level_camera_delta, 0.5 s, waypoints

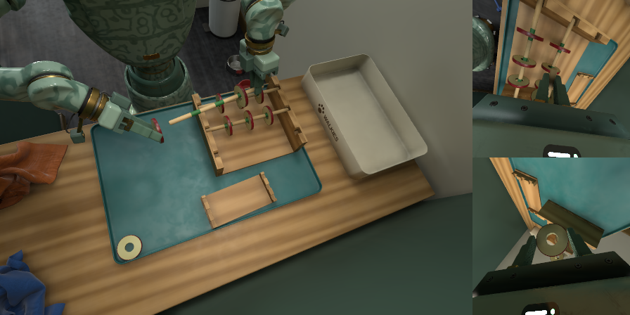R -145 541 255, 76 64 -10, -46 64 62, 61. L 123 539 408, 13 97 -23, 47 -26 -84, 10. Base. Camera 1527, 11 93 34, 99 -12 0

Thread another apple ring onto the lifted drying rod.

R511498510509498485499 L500500500500500500490 B500500500
